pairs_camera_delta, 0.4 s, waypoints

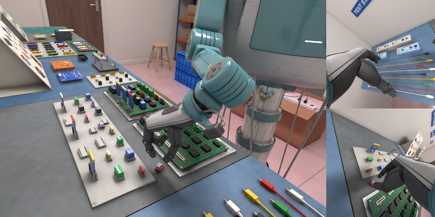R -8 105 477, -9 87 48, -93 -25 28, 8, tips 15 30 124, 15 63 125, 6 44 74. L 301 -38 212, -5 88 47, 40 -41 82, 96, tips 15 12 123, 21 -106 124, 4 -106 125. Base. Camera 356, 5 -88 -47

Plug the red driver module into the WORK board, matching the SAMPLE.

R: position x=+1 y=+21 z=+12 rotation rx=+0.0 ry=+9.5 rz=+5.4 grip=+1 thumb thumb_x=+0 thumb_y=+0 thumb_z=+0 index index_x=+0 index_y=+0 index_z=+0 middle middle_x=+0 middle_y=+0 middle_z=+0 | L: position x=+0 y=+0 z=+0 | base forward=+0 left=+0 turn_left=+0.0
